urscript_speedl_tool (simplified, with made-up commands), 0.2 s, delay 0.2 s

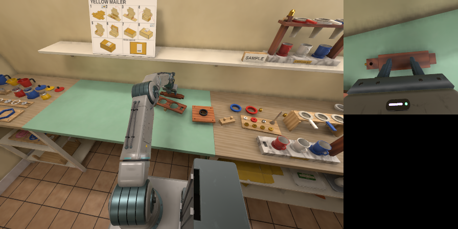R 2 639 869, 15 88 45, 95 -1 -31, 50. Base. Head -83 46. Camera 1532, 0 72 70, 100 0 0

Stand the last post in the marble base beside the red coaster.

speedl(in_tool([-0.029, 0.099, -0.013, 0.00, 0.00, 0.00]), a=5)
rq_move(140)
set_base([0.000, 0.000, 0.00])
set_head([0.00, 0.00])
